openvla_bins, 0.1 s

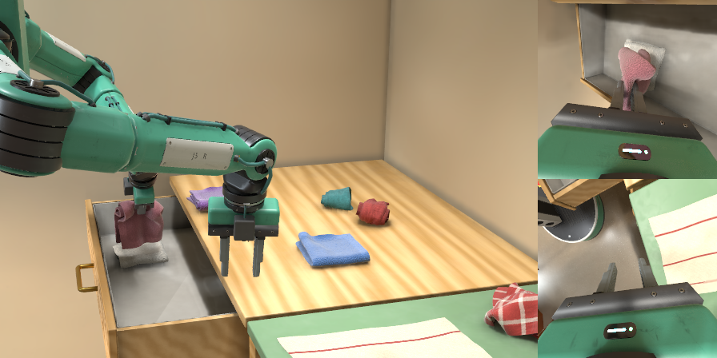R -46 146 1297, -6 89 44, 100 2 9, 40. L -329 71 2027, -16 58 80, 21 81 -55, 13. Base. Camera 846, 0 -95 -30

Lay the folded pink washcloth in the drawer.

128 128 128 128 128 128 94 128 132 128 128 128 128 20 128 128 128
